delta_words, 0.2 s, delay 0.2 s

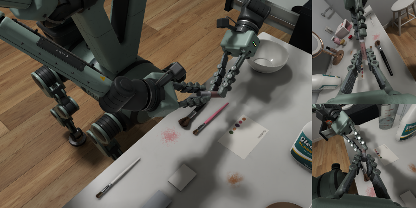R 105 585 523, 73 50 46, 29 38 -88, 15. L 162 611 568, -44 43 -79, -68 42 60, 16. Camera 700, 0 76 64, 100 0 0

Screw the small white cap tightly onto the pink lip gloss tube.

R right 1 down 1 away 1 tipaway 36 cw 25 tipleft 23 close 6 L left 1 tipnear 2 ccw 1 tipright 1 close 15
